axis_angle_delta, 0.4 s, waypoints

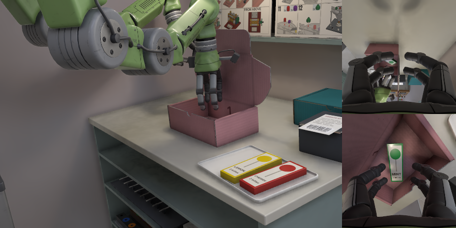R 533 48 972, 1 0 -100, -74 -67 -1, 57, tips 19 -36 146, 18 37 147, -18 37 146, -18 -37 146. L 612 258 1050, 0 -37 -93, 100 0 0, 20, tips 18 18 131, 18 -18 131, -18 -18 131, -18 18 131. Base. Camera -110 -805 1273, 49 82 -29, 84 -53 -12

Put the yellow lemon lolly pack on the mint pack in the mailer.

right position: -4.9 -14.9 1.5; rotation: -0.04 -0.03 1.00 25.5; gripper: 5.7; thumb: 0.0 0.0 0.0; index: 0.0 0.0 0.0; middle: 0.0 0.0 0.0; ring: 0.0 0.0 0.0
left position: 0.0 -0.1 0.0; rotation: 0.98 0.05 0.17 0.1; gripper: 2.0; thumb: 0.0 0.0 0.0; index: 0.0 0.0 0.0; middle: 0.0 0.0 0.0; ring: 0.0 0.0 0.0
base: 0.0 0.0 0.0
